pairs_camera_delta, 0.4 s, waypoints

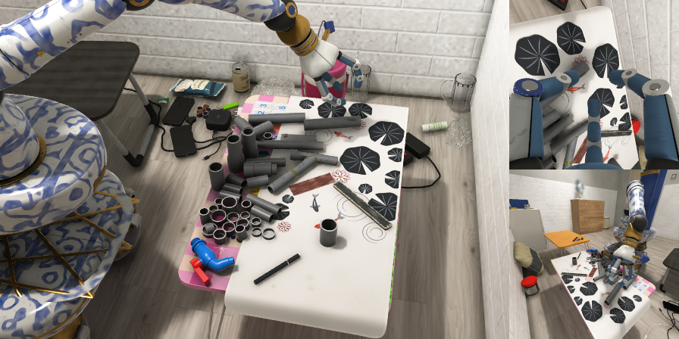R 207 -184 1326, 62 55 56, 42 37 -83, 44, tips 0 -30 146, 26 15 147, -26 15 147. Camera 1236, -6 -71 -70

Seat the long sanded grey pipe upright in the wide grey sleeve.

position x=+36 y=+60 z=+58 rotation rx=+0.0 ry=+0.1 rz=+0.0 thumb thumb_x=+0 thumb_y=+0 thumb_z=+0 index index_x=+0 index_y=+0 index_z=+0 middle middle_x=+0 middle_y=+0 middle_z=+0
